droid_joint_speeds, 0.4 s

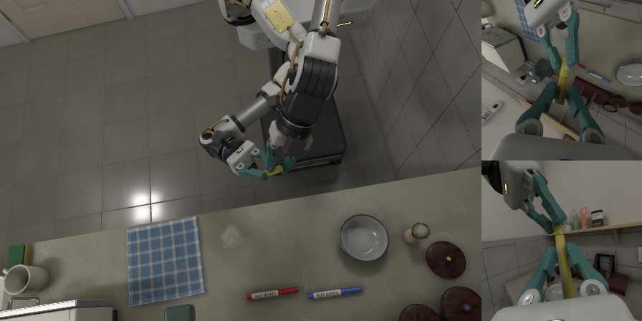R joints -37 108 -81 97 42 -106 -97, 589 -195 292, 68 61 41, 62 -77 12, 13. L joints -43 48 -27 52 -142 -52 -169, 603 -168 344, 40 -42 -81, 15 91 -39, 13. Torso joints 755. Camera 854 -178 992, -39 -9 -92, 13 98 -15

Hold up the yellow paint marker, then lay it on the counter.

[0.00, 0.00, 0.00, 0.00, 0.00, 0.00, 0.00, 0.99, -0.01, -0.09, -0.01, 0.08, -0.01, -0.01, -0.02, 0.54, 0.000]
